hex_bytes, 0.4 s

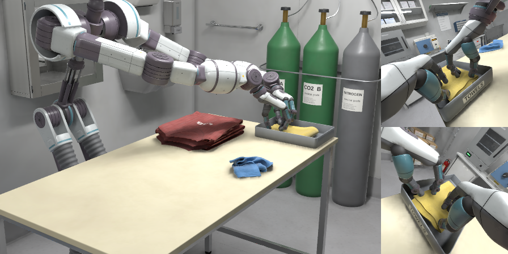R 386 721 2364, 2 100 -1, 99 -2 -14, 32, tips 21 32 153, 30 83 155, 6 85 154. L 435 716 2446, -4 87 -49, -50 41 76, 20, tips 22 -38 153, 30 -78 154, 6 -78 154. Base. Camera 764, 0 29 96, 100 0 0

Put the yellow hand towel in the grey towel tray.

80180072B800800800A977FE7C37FF80084B7FF80082A80F800800800800800800D57800800800800800800800800800800800800
